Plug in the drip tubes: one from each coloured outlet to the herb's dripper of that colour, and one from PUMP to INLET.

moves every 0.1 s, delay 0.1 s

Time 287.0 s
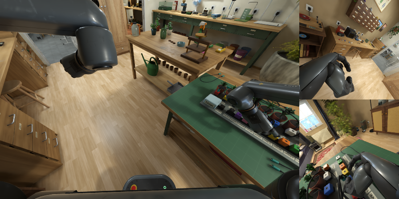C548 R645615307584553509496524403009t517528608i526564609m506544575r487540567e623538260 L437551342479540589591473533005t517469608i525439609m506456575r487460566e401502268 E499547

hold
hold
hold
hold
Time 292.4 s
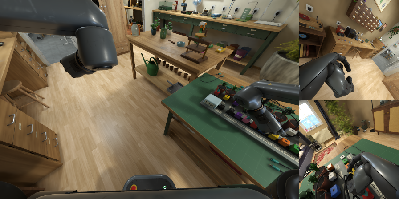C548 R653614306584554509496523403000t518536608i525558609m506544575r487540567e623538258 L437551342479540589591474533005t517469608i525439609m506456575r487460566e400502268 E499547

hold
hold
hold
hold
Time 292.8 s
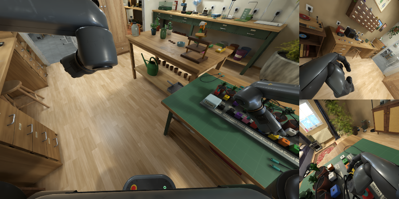C548 R652614306584554509496523403000t518536608i525557609m506544575r487540567e623538258 L437551342479540589591474533005t517469608i525439609m506456575r487460566e400502268 E499547

R501500497t500501500
R502501495
R502501496
Rt499501500
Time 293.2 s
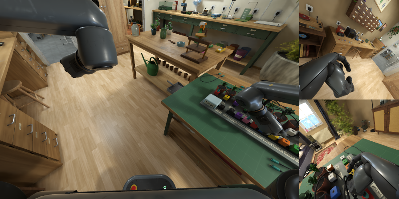C548 R653615305584554509496523403000t518536608i525557609m506544575r487540567e624537257 L437550342479540589591474533005t517469608i525439609m506456575r487460566e400502268 E499547

hold
hold
Rt500502500i500499500
Rt500505500i499495500
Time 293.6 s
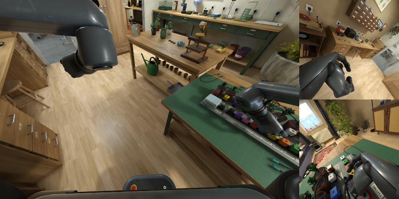C548 R653615305584554509496523403000t517536608i525557609m506544575r487540567e624537257 L437551342479540589591474533005t517469608i525439609m506456575r487460566e401502268 E499547

hold
Rt500505499i499495499
Rt501505499i500495499
Rt501505499i500495498
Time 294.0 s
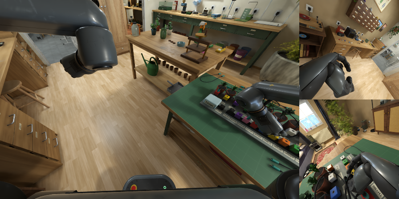C548 R653615305584554509496523403000t517540608i524551609m506544575r487540567e624537257 L437551342479540589591474533005t517469608i525439609m506456575r487460566e400502268 E499547

Rt501505499
Rt501506499i500496498
Rt501503498i500497499r500500499
Rt502506496i500495497m500500498r500500497
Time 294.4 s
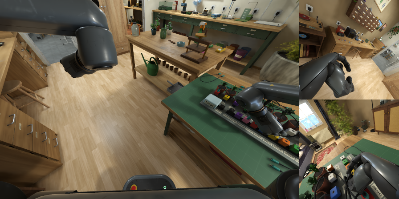C548 R653615305584554509496523403000t517541609i524551610m506544575r487540567e624537257 L437551342479540589591474533005t517469608i525439609m506456575r487460566e400502268 E499547

Rt502508495i500493495m500500497
Rm500500497r500500497
Rm500500497r500500497
Rm500500497r500500497
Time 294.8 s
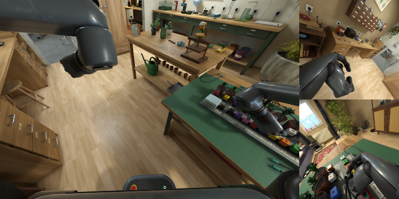C548 R653615305584554509496523403000t516542608i524550609m506544571r487540563e624537257 L437550342479540589591474533005t517469608i525439609m506456575r487460566e400502268 E499547

Rm500500497r500500497
Rm500500497r500500497
Rm500500497
Rm500500497r500501498
